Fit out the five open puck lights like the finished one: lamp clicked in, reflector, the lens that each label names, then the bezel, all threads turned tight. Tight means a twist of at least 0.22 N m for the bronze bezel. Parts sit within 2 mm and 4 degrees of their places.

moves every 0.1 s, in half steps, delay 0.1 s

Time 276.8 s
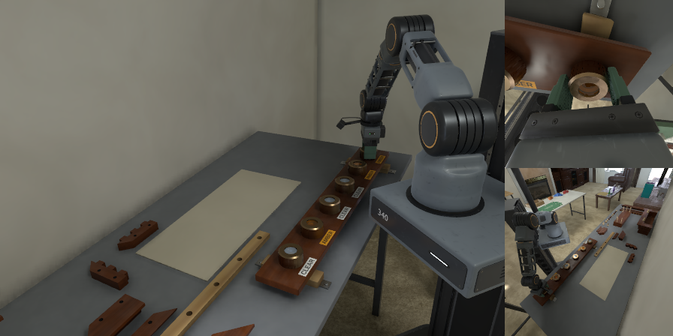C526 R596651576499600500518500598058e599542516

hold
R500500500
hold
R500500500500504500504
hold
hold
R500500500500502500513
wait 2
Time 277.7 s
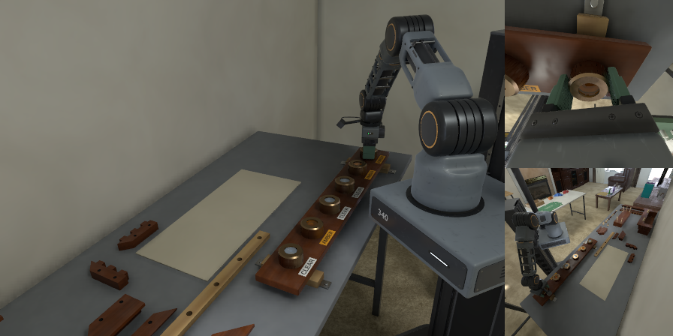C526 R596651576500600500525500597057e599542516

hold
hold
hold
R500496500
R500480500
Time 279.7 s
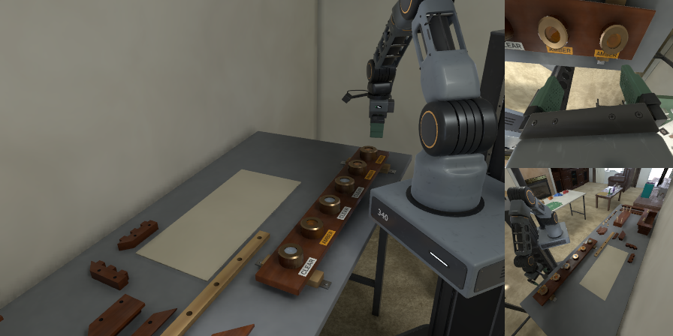C526 R597623561500600500526500597094e600518497

hold
hold
hold
hold
hold
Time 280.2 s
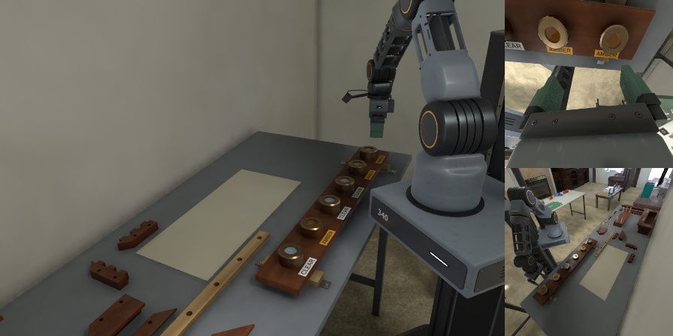C526 R597623561500600500526500597094e600518498

done
